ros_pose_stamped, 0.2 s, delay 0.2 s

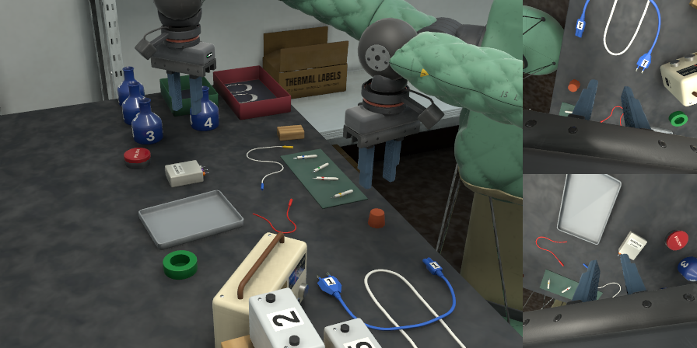R 578 -578 204, 0 0 -100, 3 -100 0, 32. L 617 -186 177, 1 0 -100, 84 -54 0, 36. Camera 1475 85 693, -75 -42 -50, -48 87 -1
right_pose: {position: {x: 0.5779, y: -0.5780, z: 0.2036}, orientation: {x: 1.000, y: 0.014, z: -0.001, w: 0.000}}
right_gripper: {position: 0.0318}
left_pose: {position: {x: 0.6174, y: -0.1863, z: 0.1774}, orientation: {x: 0.877, y: 0.480, z: 0.004, w: 0.000}}
left_gripper: {position: 0.0358}

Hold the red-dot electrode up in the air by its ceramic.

right_pose: {position: {x: 0.5855, y: -0.5475, z: 0.1835}, orientation: {x: 1.000, y: 0.018, z: -0.002, w: 0.000}}
right_gripper: {position: 0.0149}
left_pose: {position: {x: 0.5336, y: -0.2466, z: 0.1602}, orientation: {x: 0.993, y: 0.119, z: 0.001, w: 0.002}}
left_gripper: {position: 0.0189}
